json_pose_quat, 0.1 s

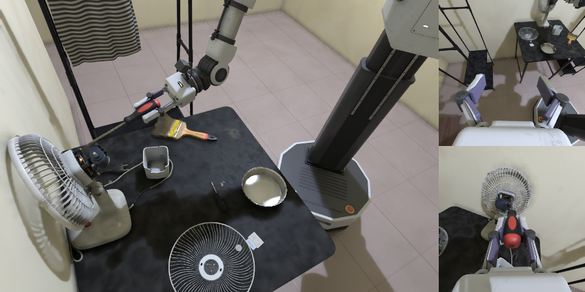R 639 -730 1053, 81 -54 -21, -48 -83 29, 25. L 546 273 1194, 51 -69 -51, -81 -58 -2, 96. Camera 1068 -445 1533, -63 -12 -77, -30 95 10
{"right": {"position": [0.639, -0.730, 1.053], "rotation": [0.271, 0.770, -0.111, 0.567], "gripper": 0.025}, "left": {"position": [0.546, 0.273, 1.194], "rotation": [0.217, 0.772, -0.401, 0.444], "gripper": 0.096}}

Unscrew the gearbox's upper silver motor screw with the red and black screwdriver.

{"right": {"position": [0.643, -0.732, 1.053], "gripper": 0.001}, "left": {"position": [0.545, 0.273, 1.194], "rotation": [0.217, 0.771, -0.401, 0.444]}}
